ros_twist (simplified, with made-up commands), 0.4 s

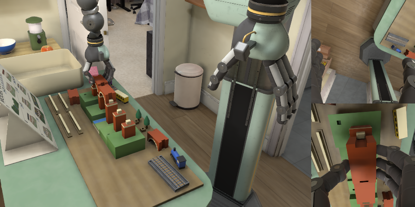R 365 -431 167, -2 1 -100, -94 33 2, 36, tips 0 -28 144, 23 26 146, 0 26 147, -23 26 147. L 563 252 444, 0 0 -100, 0 -100 0, 126, tips 0 76 145, 23 -74 147, 0 -74 147, -23 -74 147. Base. Camera 1055 432 729, -66 -54 -53, -65 76 2

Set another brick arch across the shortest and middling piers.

right_twist: {linear: {x: 0.000, y: -0.001, z: -0.017}, angular: {x: 0.00, y: 0.00, z: 0.00}}
right_gripper: {position: 0.022}
right_thumb: {thumb_x: 0.000, thumb_y: 0.000, thumb_z: 0.000}
right_index: {index_x: 0.000, index_y: 0.000, index_z: 0.000}
right_middle: {middle_x: 0.000, middle_y: 0.000, middle_z: 0.000}
right_ring: {ring_x: 0.000, ring_y: 0.000, ring_z: 0.000}
left_twist: {linear: {x: 0.000, y: 0.000, z: 0.000}, angular: {x: 0.00, y: 0.00, z: 0.00}}
left_gripper: {position: 0.126}
left_thumb: {thumb_x: 0.000, thumb_y: 0.000, thumb_z: 0.000}
left_index: {index_x: 0.000, index_y: 0.000, index_z: 0.000}
left_middle: {middle_x: 0.000, middle_y: 0.000, middle_z: 0.000}
left_ring: {ring_x: 0.000, ring_y: 0.000, ring_z: 0.000}
cmd_vel: {linear: {x: 0.000, y: 0.000}, angular: {z: 0.000}}
